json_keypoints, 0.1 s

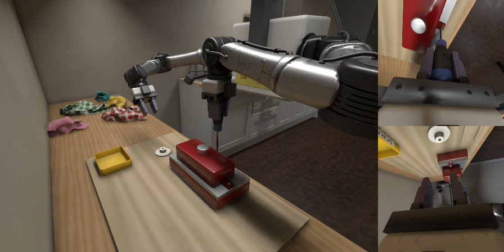R 457 -228 175, 0 67 -74, -100 0 0, 34. L 370 83 230, 0 0 -100, -98 -21 0, 29. Base. Camera 750 484 427, -52 -76 -40, -82 57 -3
{"right": {"points": [456.2, -308.4, 263.9, 483.6, -228.3, 174.6, 429.7, -228.1, 174.5]}, "left": {"points": [369.6, 82.9, 349.7, 345.6, 78.0, 229.7, 393.4, 88.2, 229.7]}, "base": [0.0, 0.0, 0.000]}

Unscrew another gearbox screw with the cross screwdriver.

{"right": {"points": [456.0, -308.6, 264.1, 483.5, -228.5, 174.9, 429.5, -228.3, 174.8]}, "left": {"points": [369.4, 82.9, 347.7, 360.0, 78.9, 227.7, 378.5, 87.3, 227.7]}}
